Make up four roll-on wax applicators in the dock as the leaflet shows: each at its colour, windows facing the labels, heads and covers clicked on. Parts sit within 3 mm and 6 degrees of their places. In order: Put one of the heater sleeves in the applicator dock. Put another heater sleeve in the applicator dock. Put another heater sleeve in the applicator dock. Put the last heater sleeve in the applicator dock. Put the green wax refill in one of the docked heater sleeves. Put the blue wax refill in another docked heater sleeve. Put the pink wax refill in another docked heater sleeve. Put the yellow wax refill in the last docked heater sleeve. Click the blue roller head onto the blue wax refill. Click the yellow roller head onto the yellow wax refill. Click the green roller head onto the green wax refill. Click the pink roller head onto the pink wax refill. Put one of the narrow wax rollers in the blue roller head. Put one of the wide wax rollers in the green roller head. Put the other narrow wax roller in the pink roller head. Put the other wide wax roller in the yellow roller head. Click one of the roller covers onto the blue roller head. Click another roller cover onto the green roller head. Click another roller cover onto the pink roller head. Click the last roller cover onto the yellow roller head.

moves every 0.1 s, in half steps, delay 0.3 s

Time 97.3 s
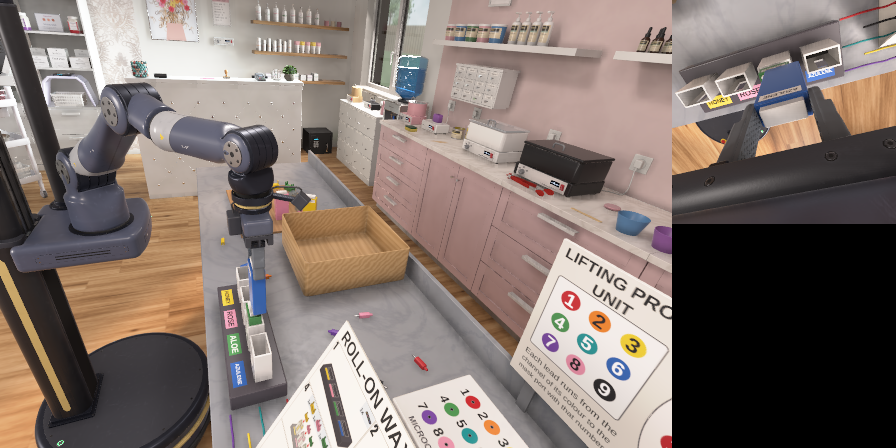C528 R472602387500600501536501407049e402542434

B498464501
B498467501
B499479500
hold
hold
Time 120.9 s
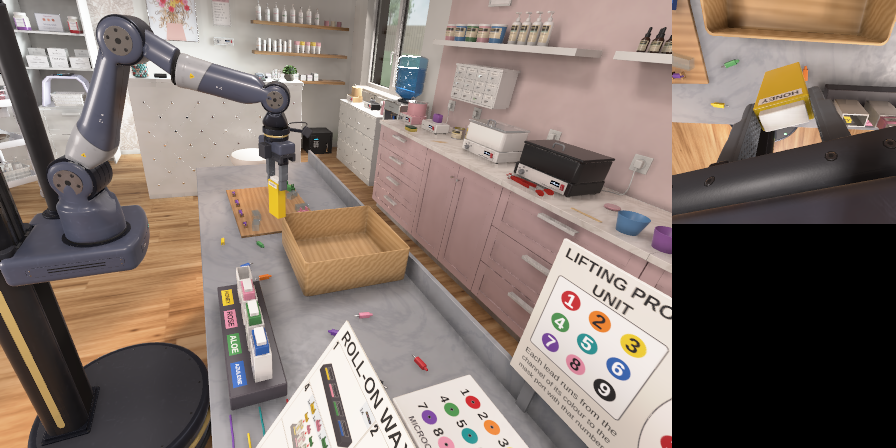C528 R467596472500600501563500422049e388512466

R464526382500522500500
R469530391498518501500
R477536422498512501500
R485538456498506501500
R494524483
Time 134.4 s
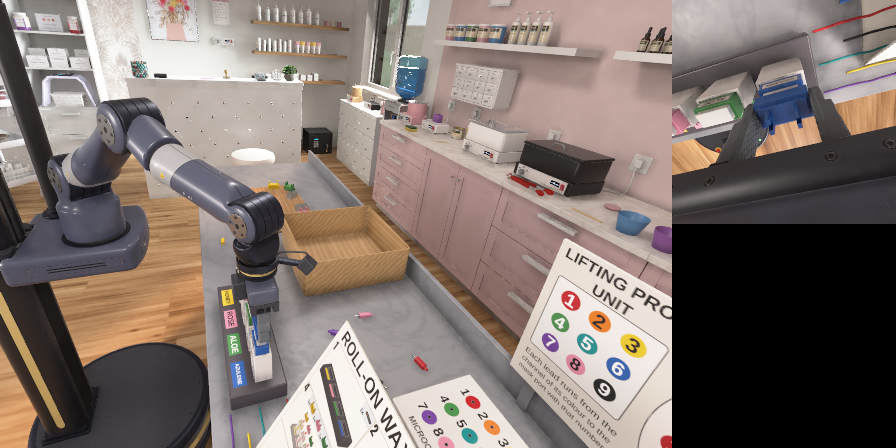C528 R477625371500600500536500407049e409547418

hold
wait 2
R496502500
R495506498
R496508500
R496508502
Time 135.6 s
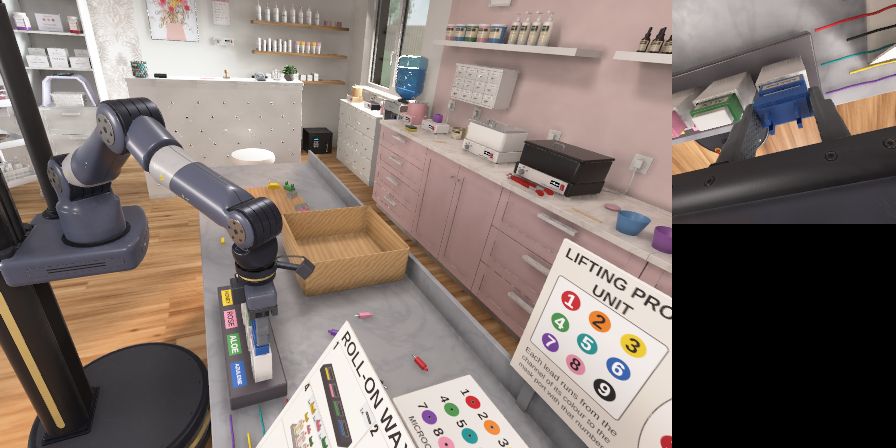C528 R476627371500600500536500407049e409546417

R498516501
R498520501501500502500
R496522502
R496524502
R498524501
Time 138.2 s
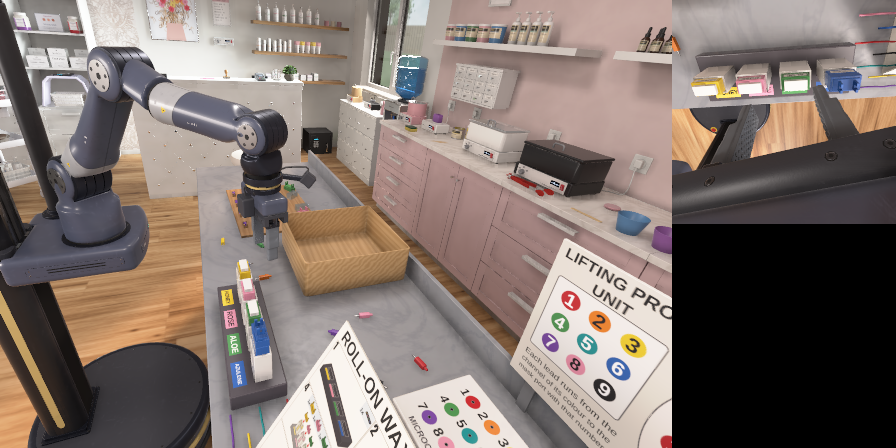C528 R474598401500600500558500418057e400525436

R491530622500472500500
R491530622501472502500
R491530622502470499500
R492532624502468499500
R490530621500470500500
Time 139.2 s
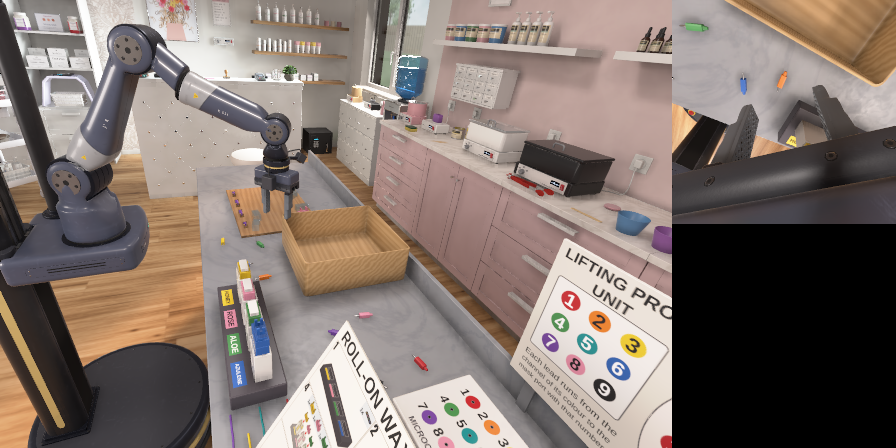C528 R469614469500600499592500461057e395517465

R490532621502472499500
R490530621502474499500
R492530620502474499500
R493532622502474499500
R493534622500476500500
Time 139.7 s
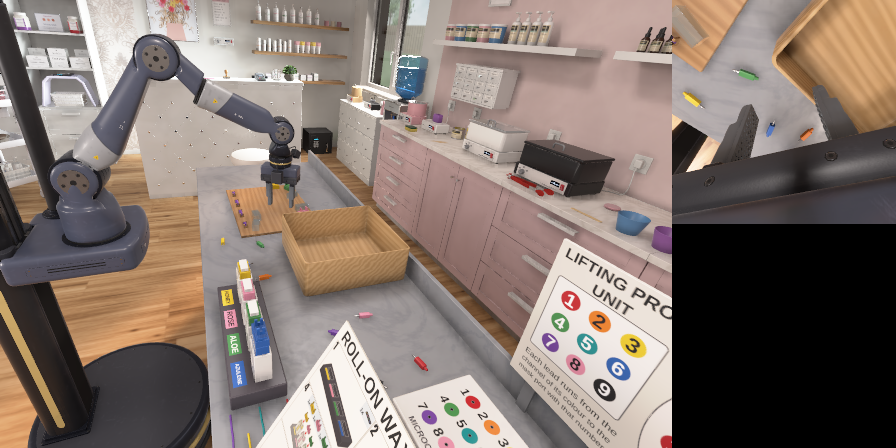C528 R467623503500600500599500488057e399521481

R491536622500478500500
R491536618502480499500
R492540615502482499500
R492542606502484499500
R493542577502488499500
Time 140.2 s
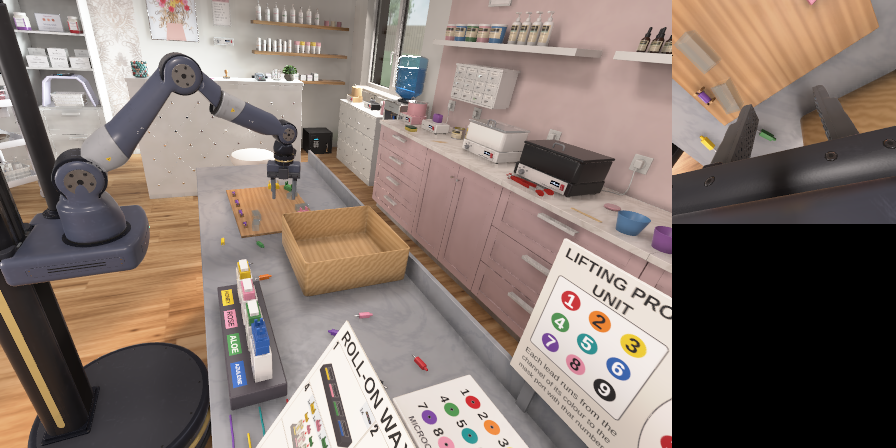C528 R465633537500600499599501511057e403533499

R495538545502492499500
R498522519
hold
hold
hold
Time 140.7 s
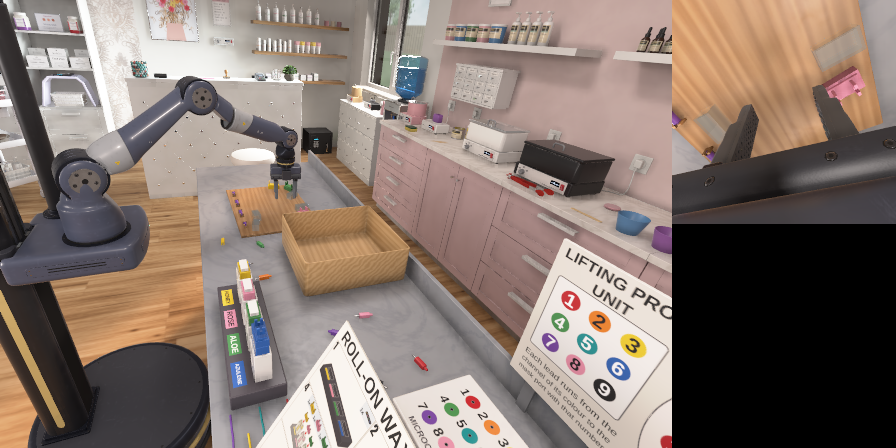C528 R463644562500600499597500525057e406548514

hold
R500498496
R501498493
hold
R500498496
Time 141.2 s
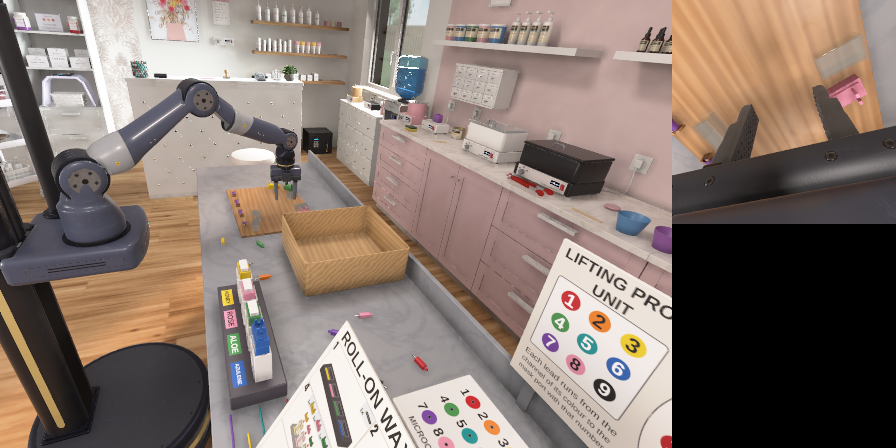C528 R463645563500600500597500525057e406548514

hold
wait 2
B500504500
B500514500
B500527499
B501539499
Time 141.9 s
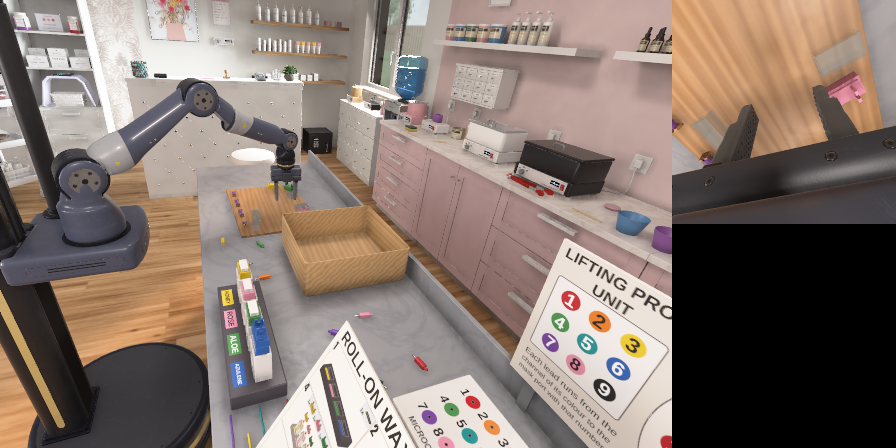C528 R463645562500600500597500525057e406548514

B501549499
B501556499
B501560498
B501563498
B501562499
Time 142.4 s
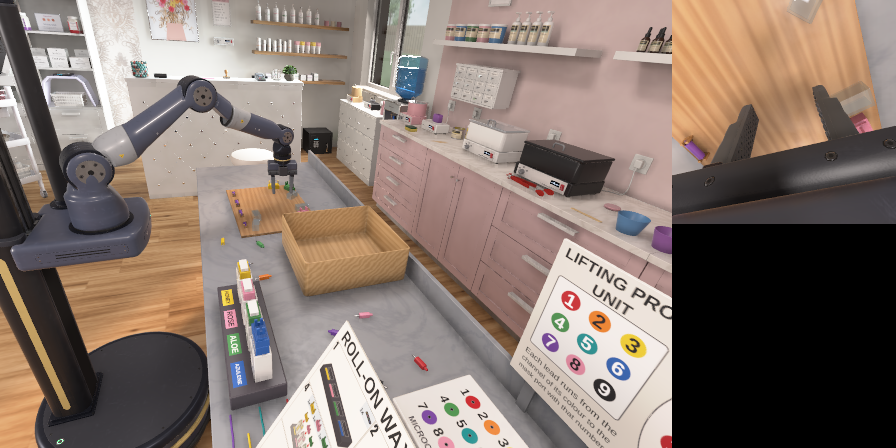C528 R457645580500600500597500524057e400548529

B501558499
B501553499
B501544499
B501533499
B500521500
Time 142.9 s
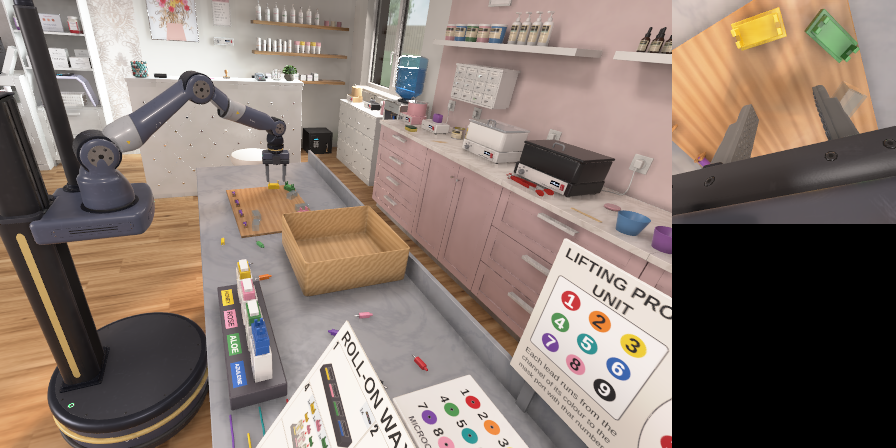C528 R446645611500600500597500524057e389548560

hold
hold
hold
hold
hold
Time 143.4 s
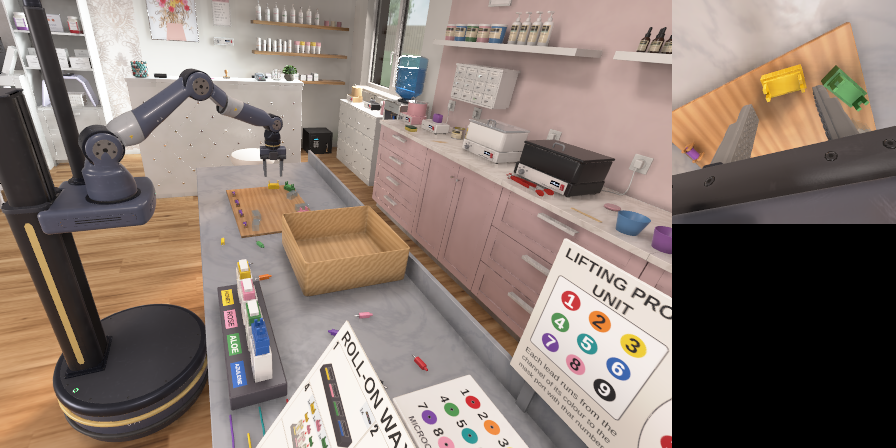C528 R442645622500600500597500524057e384548574

hold
hold
R497516504
R497536508
R498550505
R499554498
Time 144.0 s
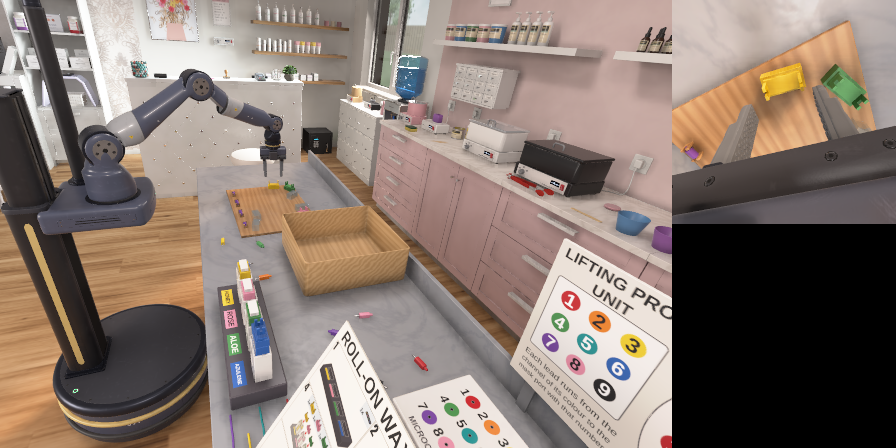C528 R442645622500600500597500524057e384548574

R498544496
R498528496
R499512498
R499504498
hold
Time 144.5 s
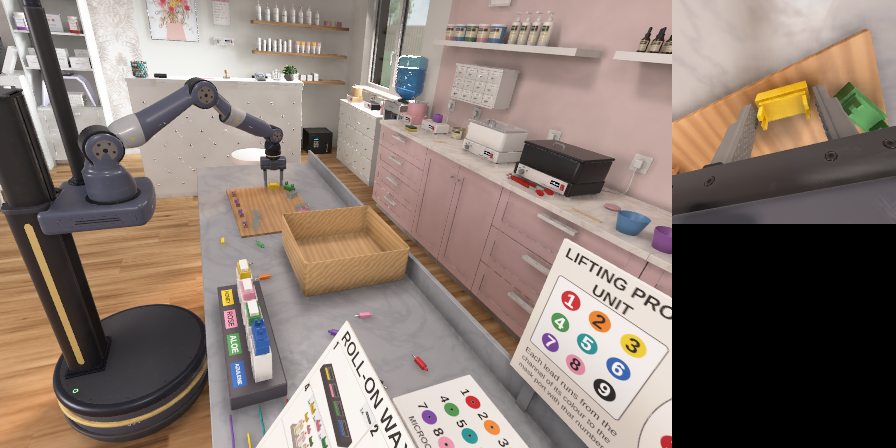C528 R442658623500600500597500524057e386556577

R498498496500500500481
hold
hold
hold
hold
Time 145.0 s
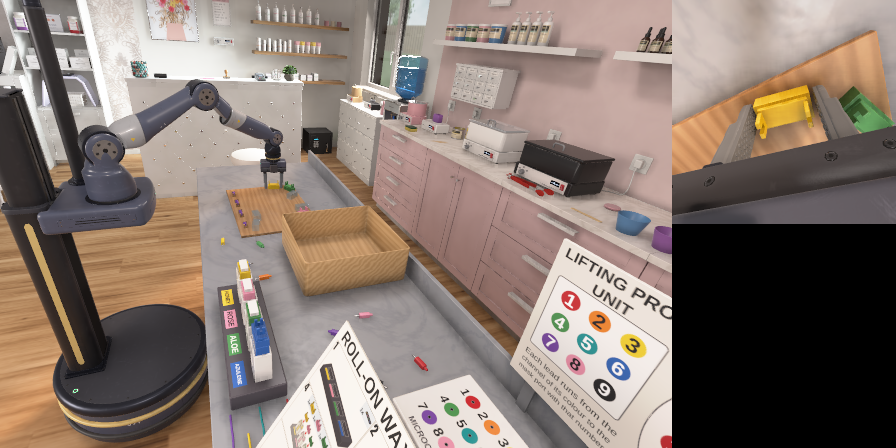C528 R442660623500600500597500524053e386557577

hold
R498470492500502500500
R501442479500506500500
R503434443500510500500
R504438407501514502500
R506444386501518502500
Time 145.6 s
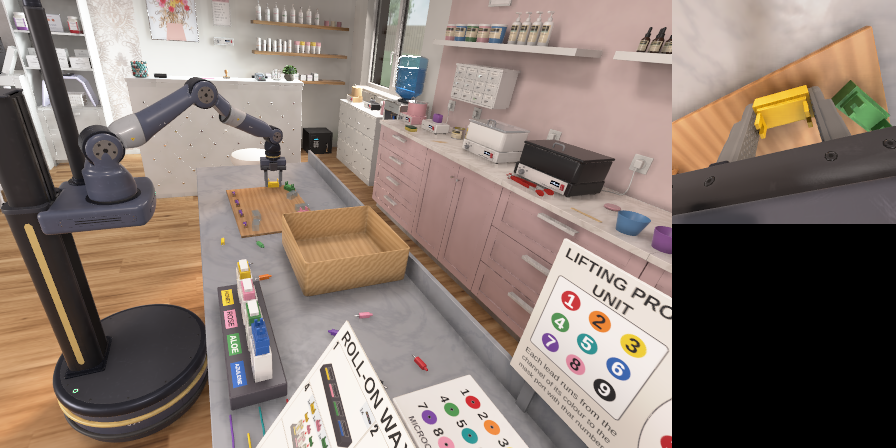C528 R441655622500600500597500523049e386555577

R506456381500520500500
R507464377500522500500
R507468377498524501500
R506470375498526501500
R506472375498528501500
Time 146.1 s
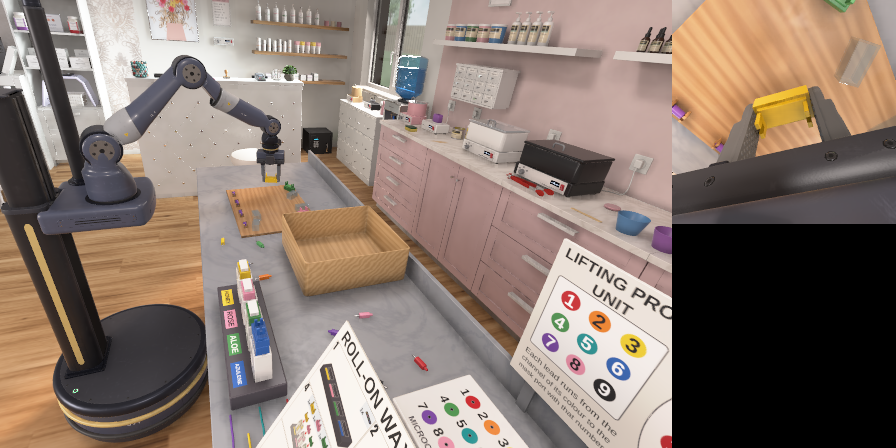C528 R443641595500600501600500507049e384537561

R506474375500528500500
R507476372499528498500
R506478375497530499500
R506480375498532501500
R507480372500532500500
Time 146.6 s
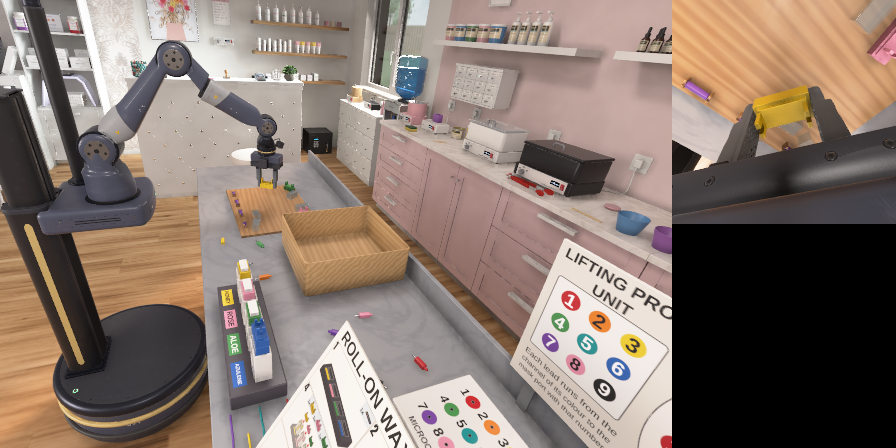C528 R446634561500600501598500481049e381526543

R507480372500532500500
R505482373498532501500
R506484375498532501500
R507482374500532500500
R506484375500530500500
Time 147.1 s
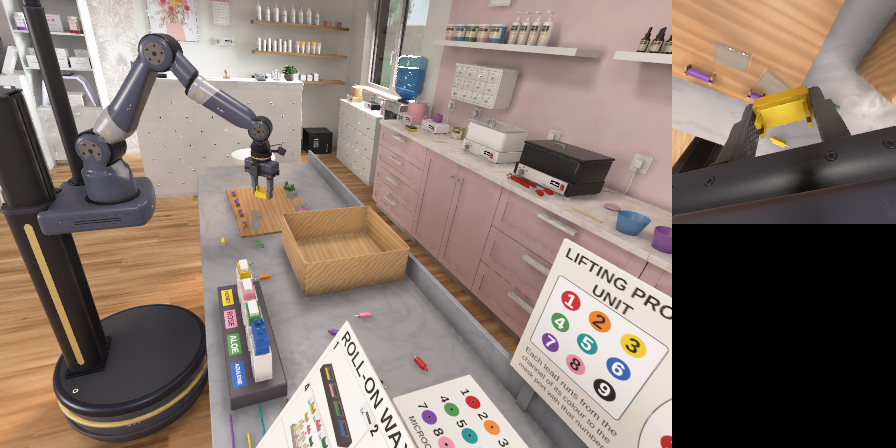C528 R448629527500600501588501453049e379521526

R506484375497530499500
R506484375497530499500
R506486375498528501500
R506488375500528500500
R507488377500526500500
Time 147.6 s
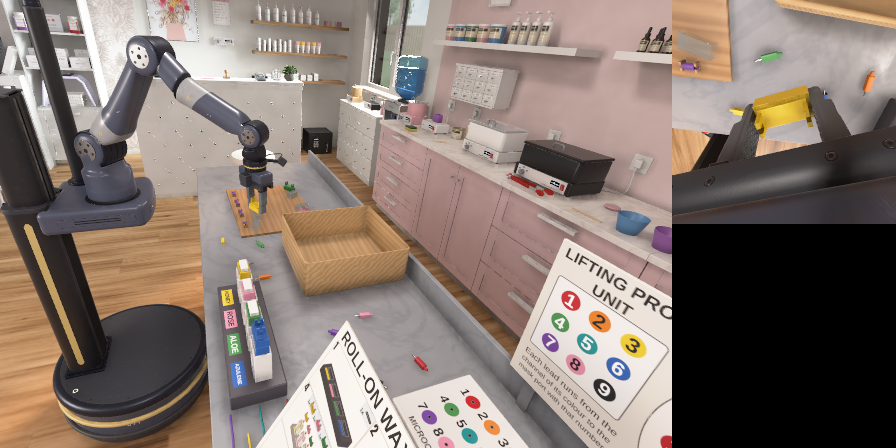C528 R450624492500600500570500429049e380523511

R506488375498524501500
R505490373497522499500
R506492375499522498500
R506498375500520500500
R506504384500516500500
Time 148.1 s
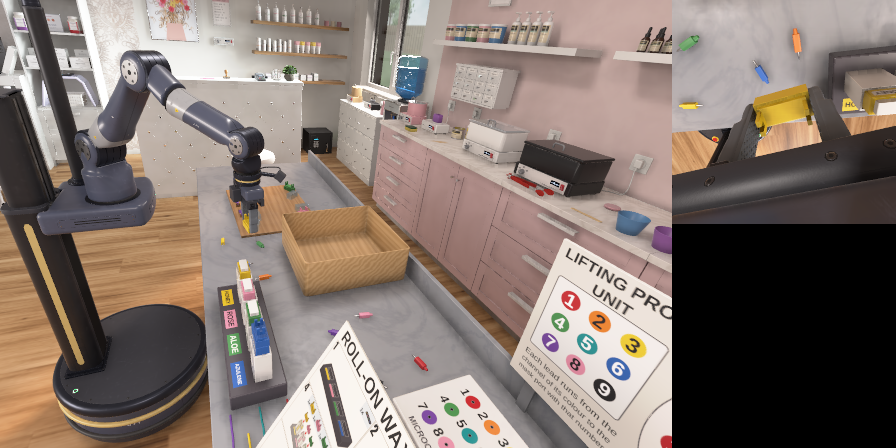C528 R452621457499600500550501414049e382531494

R503516414497512499500
R501524453497506499500
R500518482
R498504496
hold
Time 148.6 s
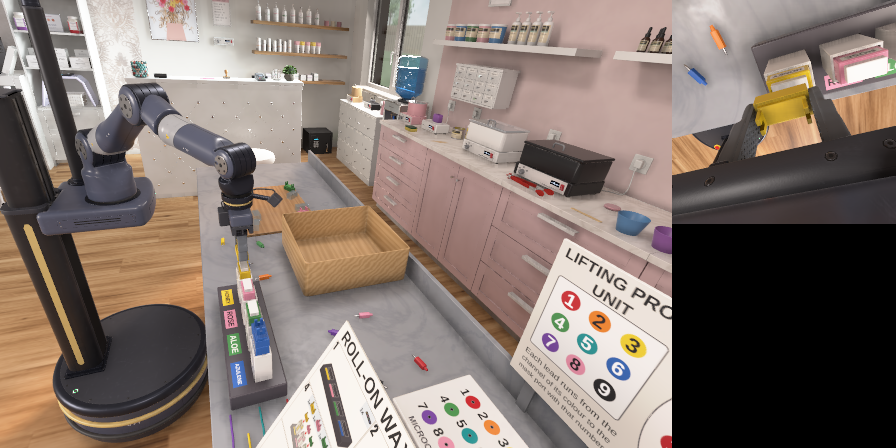C528 R454623428500600501537501407049e387548477

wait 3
R499498503
R498498505
hold
R497498504
hold
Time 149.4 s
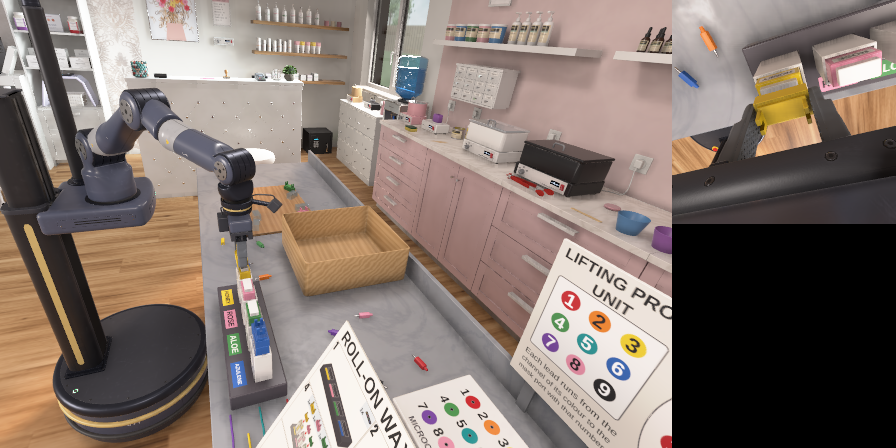C528 R454624427500600500536500407049e387551476

hold
R499500503
R502504504
R504506505
R502508504
R498508501
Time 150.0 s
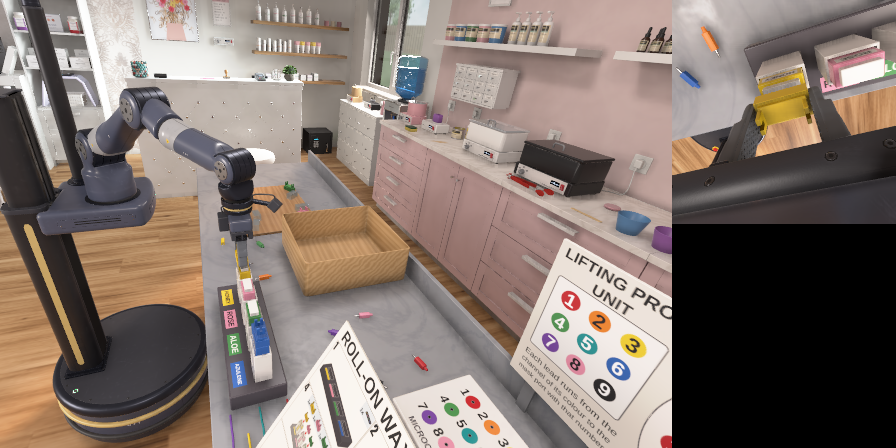C528 R454625427500600500536500407049e387550476

R498508501
R498510501
R498510501
R496512502498500501500
R496516502
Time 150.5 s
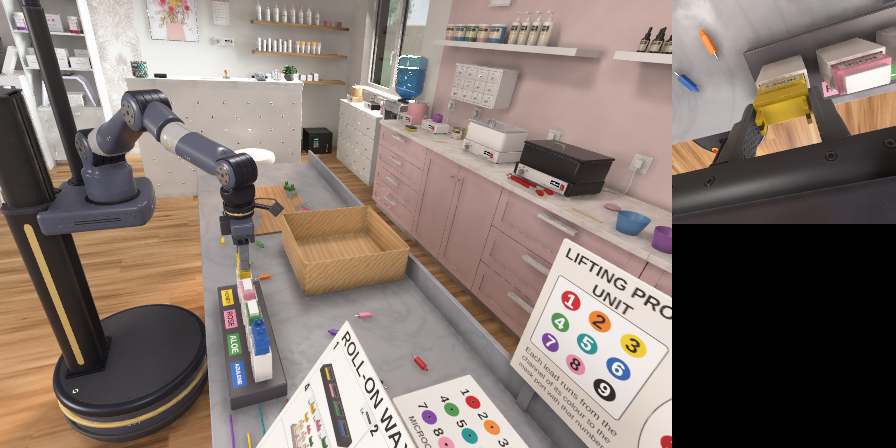C528 R455627428500600500536500407049e388552476

R498520501
R498522501
R496526502
hold
hold
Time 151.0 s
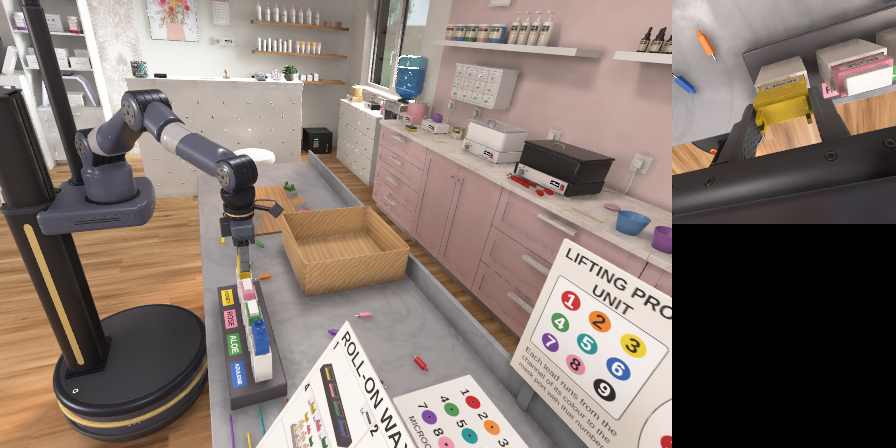C528 R455628428500600499536499407049e388552476

R498508501
R498500501501500502511
R498498501
hold
hold
R496494502
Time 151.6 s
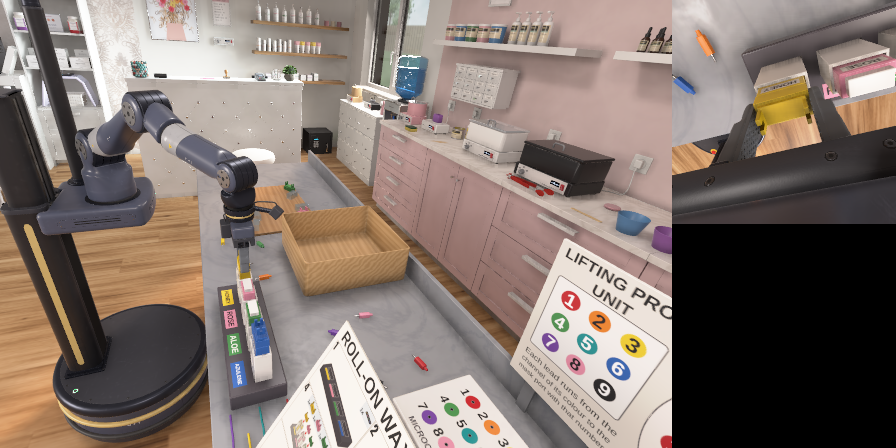C528 R455629428500600499536500407052e388552476

R498468501
R499436503
R499404512499498498500
R500388527500496500500
R500392555500494500500
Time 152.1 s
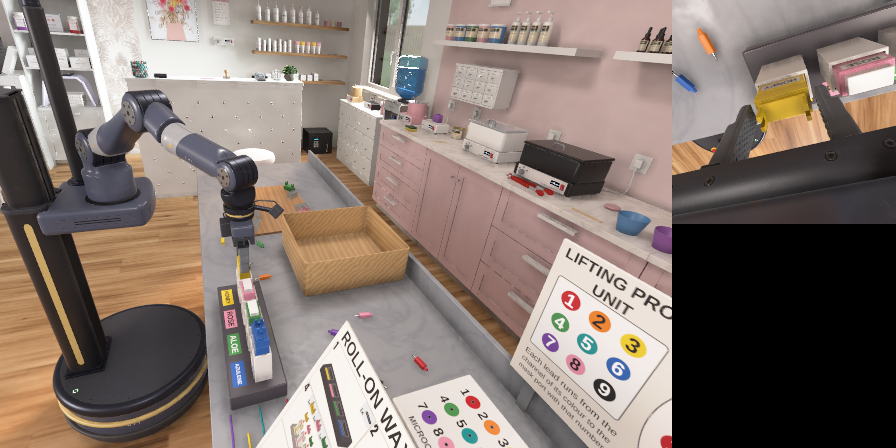C528 R455627428499600500536500407060e388551476

R502408581500494500504
R503432606500494500500
R503458621501492502500
R502478628501492502500
R503494630502492499500
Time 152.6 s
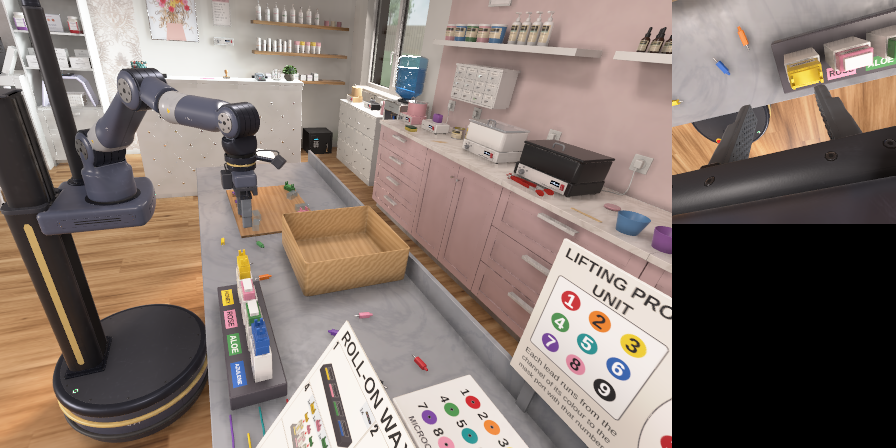C528 R455600439500600499540499408064e384538484

R502506626502492499500
R502514628500490500500
R502520628500490500500
R504524627502490499500
R503528625503490501500
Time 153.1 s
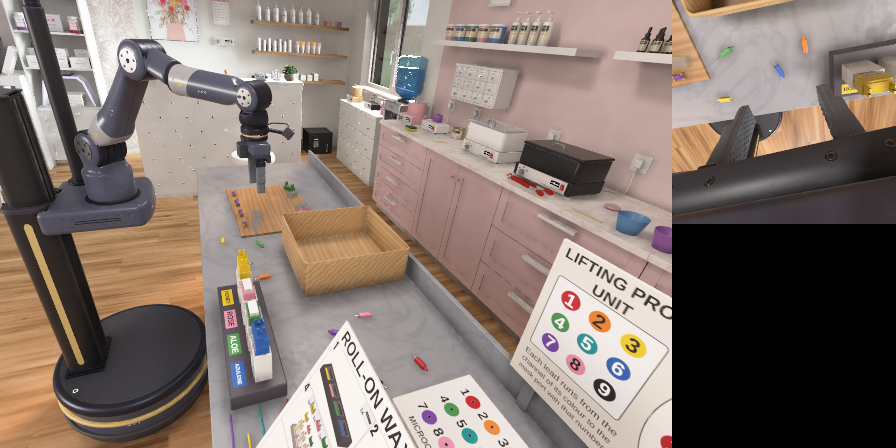C528 R456595473500600499547499411064e378524502

R502532623503490501500
R502536623502490499500
R502536622500490500500
R502538623500490500500
R502540623502490499500
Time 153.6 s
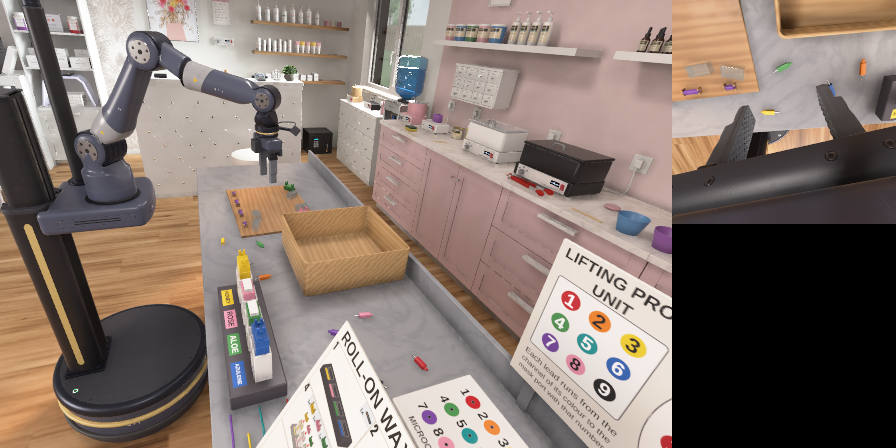C528 R457603508500600500555500416064e377520517

R503540621502490499500
R502538619502490499500
R502538619502490499500
R501540620500490500500
R503540621500490500500
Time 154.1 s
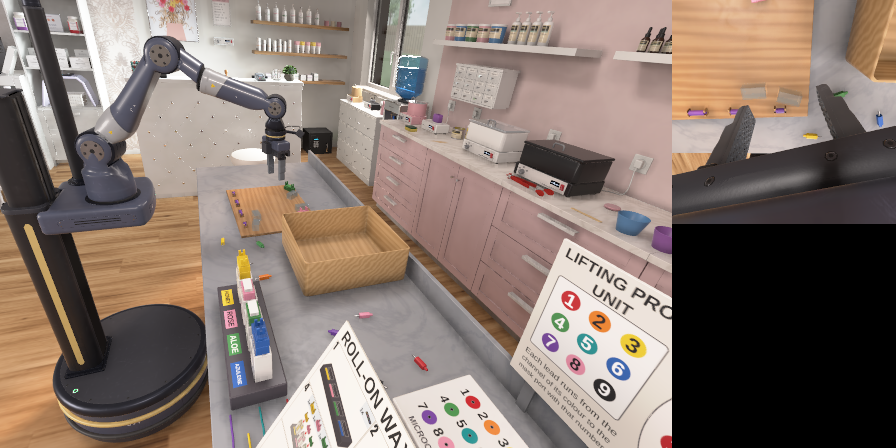C528 R458614541500600499563500422064e381523532

R502540619502492499500
R502540619502492499500
R502540619502492499500
R502542619502492499500
R502542617502494499500
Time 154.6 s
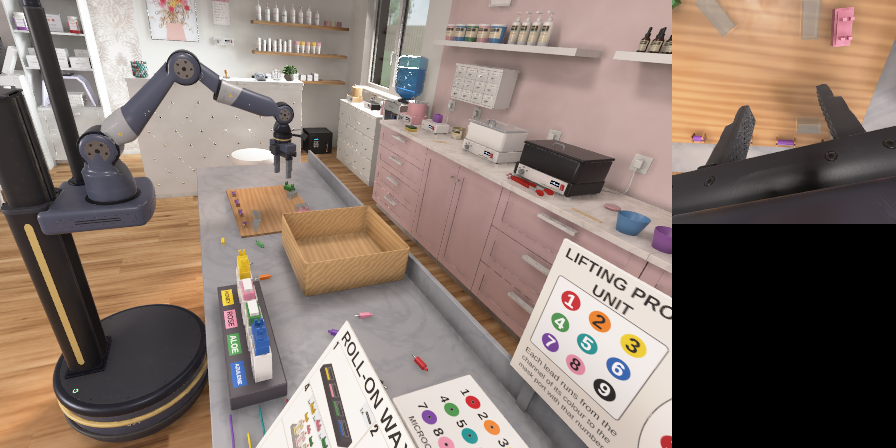C528 R459625575500600499569500428064e387533548

R502544617502494499500
R503544612502494499500
R503540583
R500534549502498499500
R498518519
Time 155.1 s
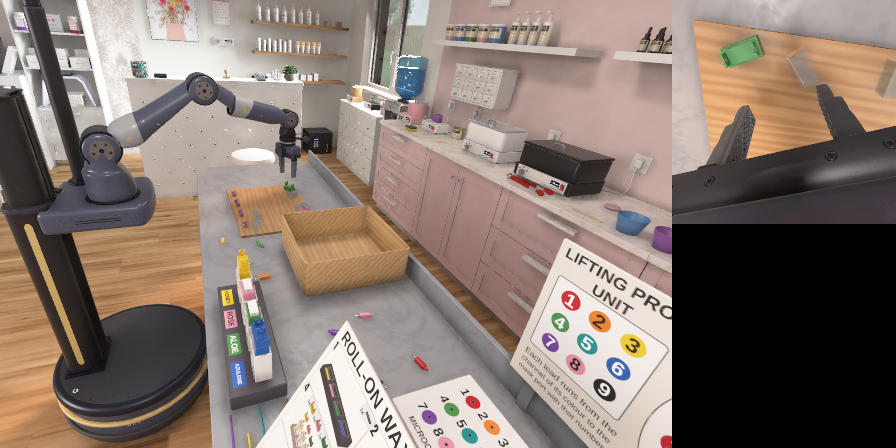C528 R460637608500600500574500433064e392552566

R499504503
hold
hold
hold
hold
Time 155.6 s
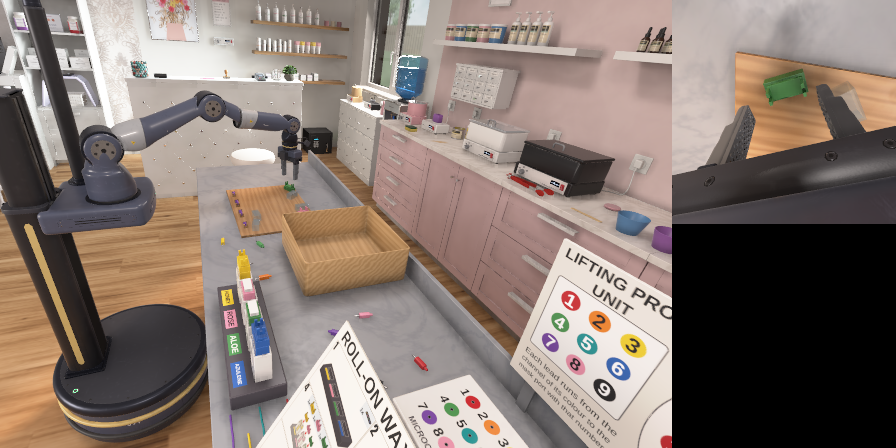C528 R460644621500600500575500434064e393565574

R500498496
R499498494
hold
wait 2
R499516498
R498538496
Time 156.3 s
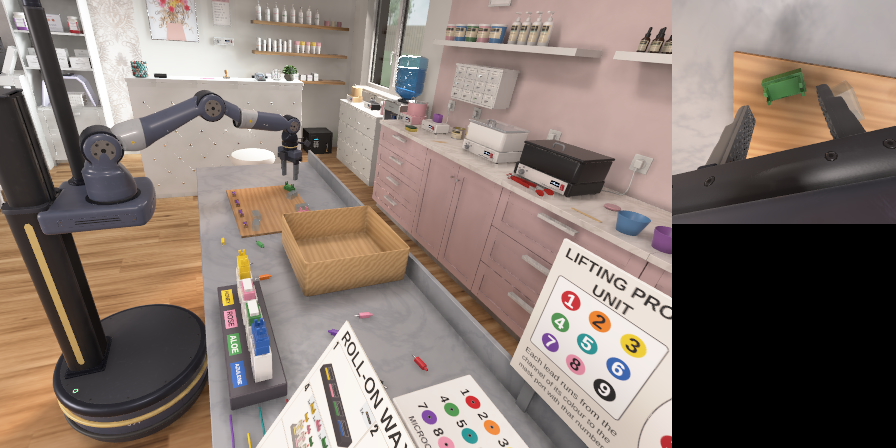C528 R460644621500600500575500434064e393565574

R498552496
R498556496
R499544498500500500500
R499530498
R499512498
hold
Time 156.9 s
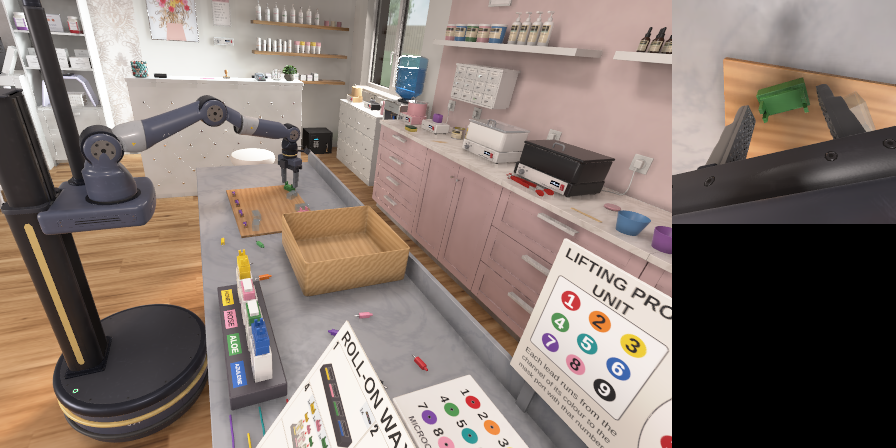C528 R460655621500600500575500434064e394570574

hold
R499498498500500500474
hold
hold
hold
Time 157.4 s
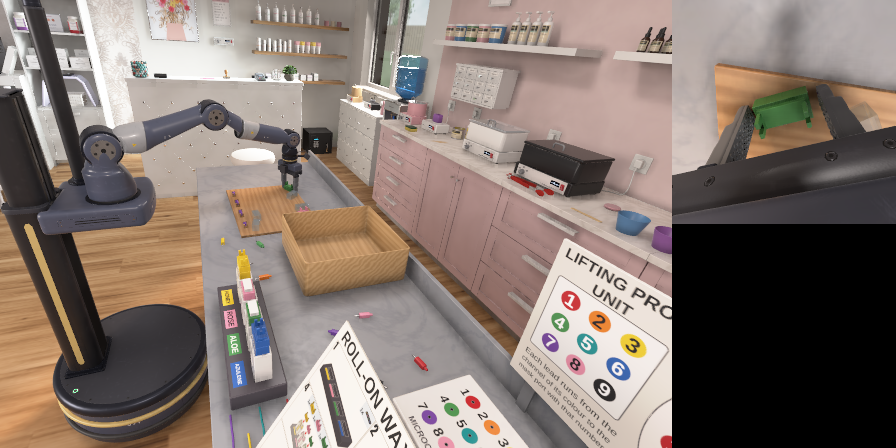C528 R460659621500600500576500434064e395573575

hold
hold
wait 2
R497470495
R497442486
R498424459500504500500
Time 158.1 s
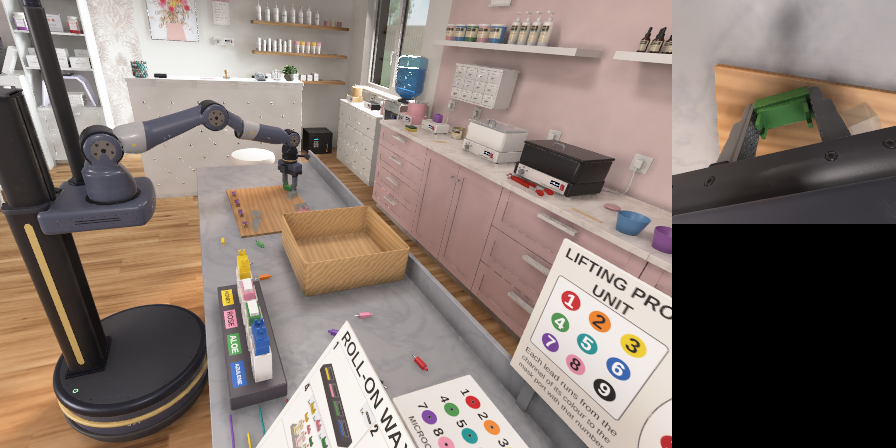C528 R460659621500600500576500434049e395573575

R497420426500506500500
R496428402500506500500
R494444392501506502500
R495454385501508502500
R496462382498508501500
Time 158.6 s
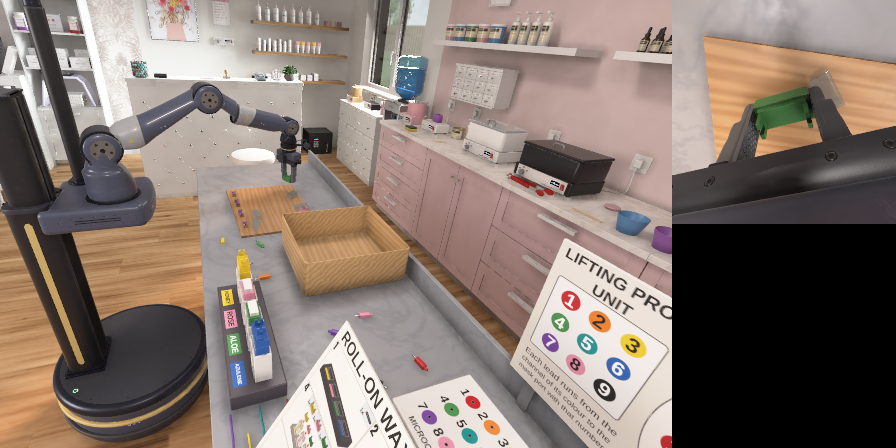C528 R460643609501600500574500432050e393557569

R495468380498510501500
R494472378498510501500
R494474378500510500500
R493478381500510500500
R495480380498510501500
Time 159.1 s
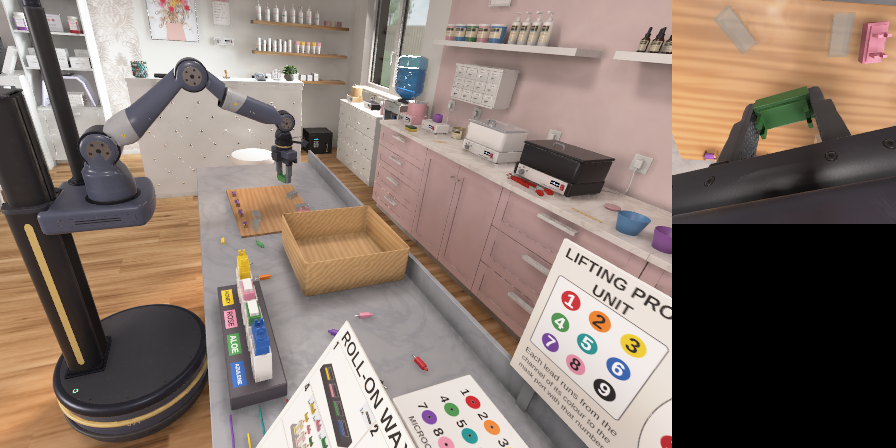C528 R459632577500600501568501427049e389537551

R494482378498510501500
R493484377500510500500
R494486378499510498500
R494486378497512499500
R494486378498512501500
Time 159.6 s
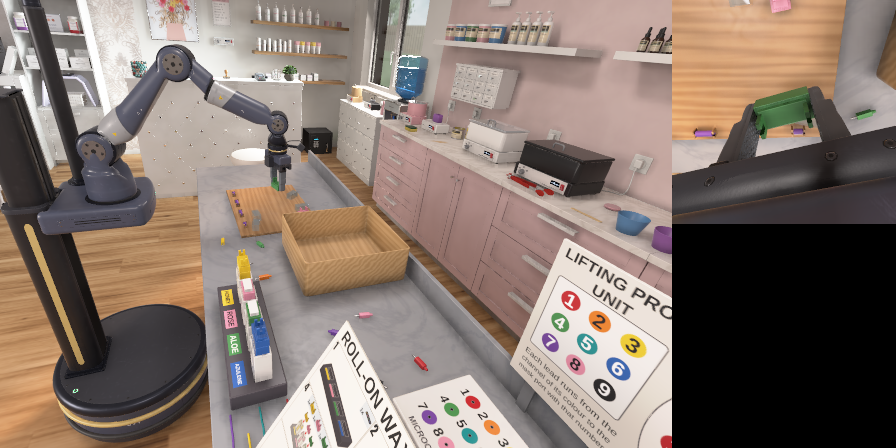C528 R458627544500600501561501420049e386528535

R492488379500510500500
R494488378500510500500
R493488377500510500500
R494488378498510501500
R494488378498510501500
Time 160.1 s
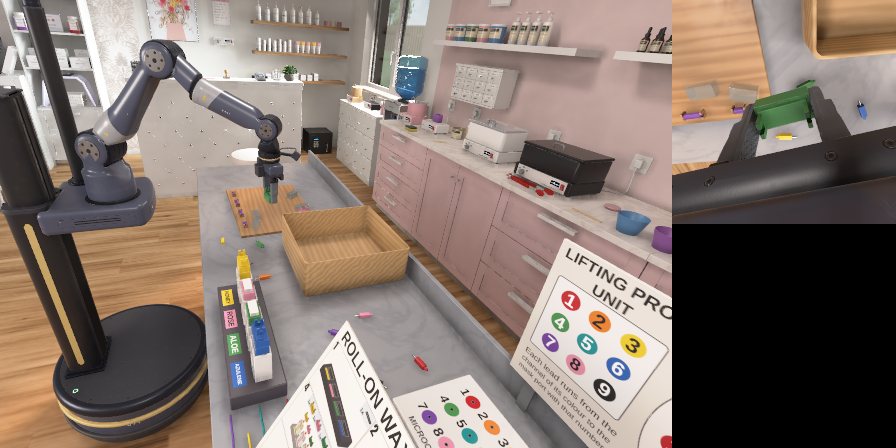C528 R457624511500600501552501415049e383525519

R493488381499510498500
R492488379499510498500
R493488381498508501500
R495488380498508501500
R494490378500508500500
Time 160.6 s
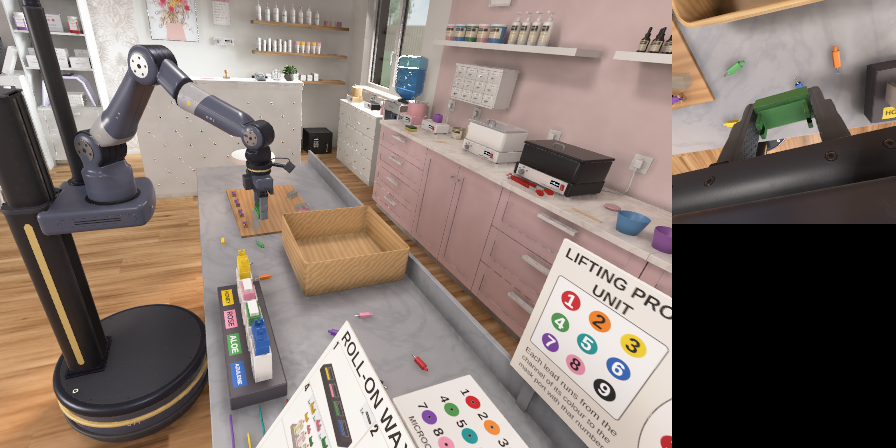C528 R456621477500600501543501410049e383528503

R493490381500506500500
R494490387499506498500
R495490411
R495494440498502501500
R497496470498502501500
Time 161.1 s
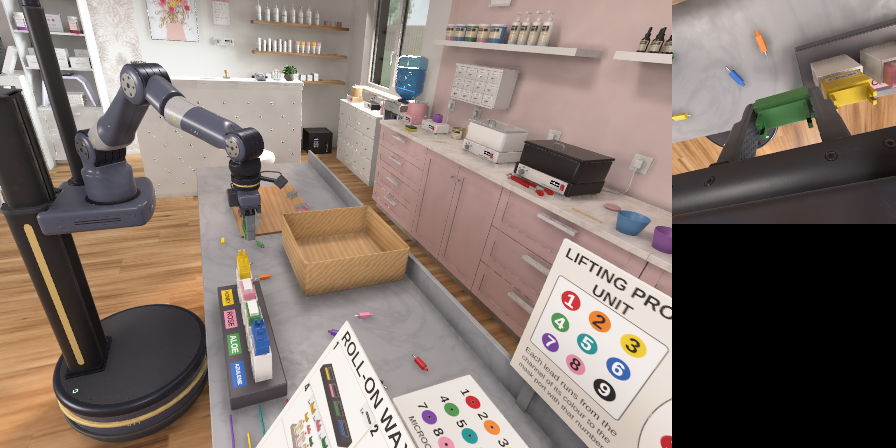C528 R455618444500600501537501407049e385538487

R498498492
hold
hold
hold
hold
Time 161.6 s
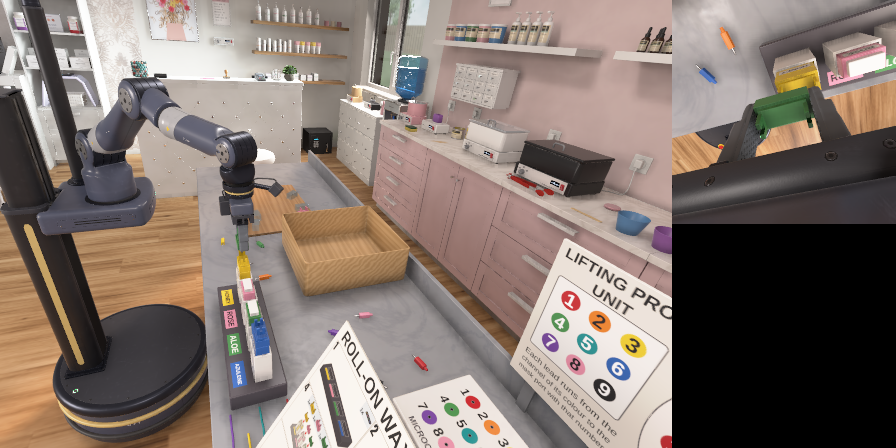C528 R454617432500600500535500406049e386545479

R497498504
R498498505
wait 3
B500498500
B500488500
B499474500
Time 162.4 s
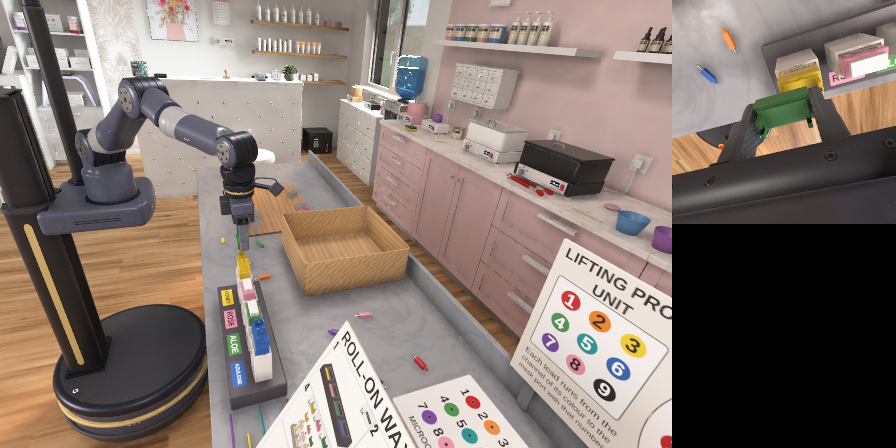C528 R454617433500600500535500406049e386545479

B499460501
B499450501
B499444500
B498443500
B498446501
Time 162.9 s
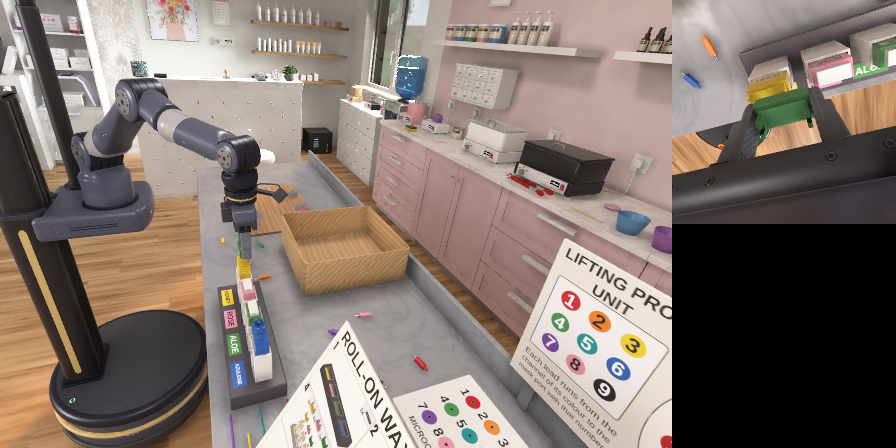C528 R459617421500600500535500406049e389545470

B499454501
B499465500
B499479500
hold
hold
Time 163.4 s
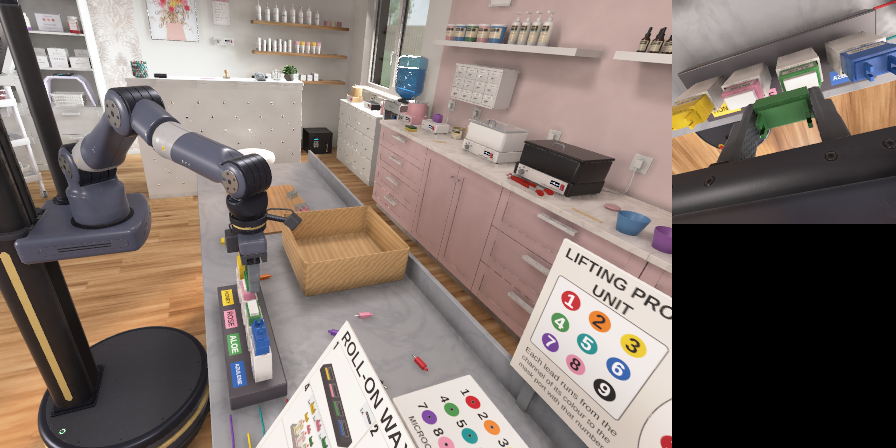C528 R468617393500600501536501407049e399545442

hold
hold
hold
hold
hold
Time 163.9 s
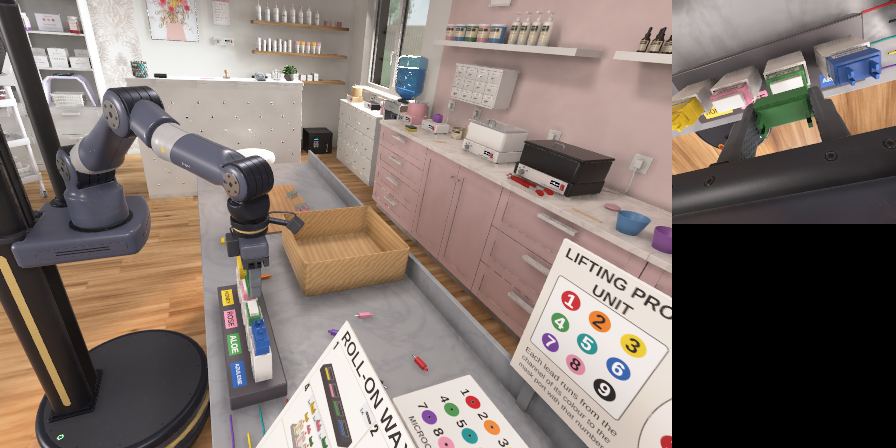C528 R469617391500600500536500407049e401544438

R498514501498500505500
R496528500495500509500
R496534500495498509500
R496528500496498506500
R496516502
R498504501
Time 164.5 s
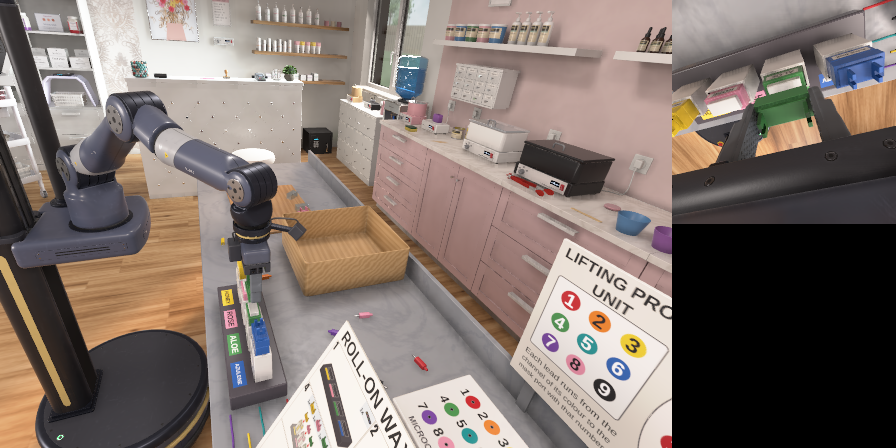C528 R469620391496600499536500407049e402547437

hold
hold
hold
R498502501
R498506501500502500500
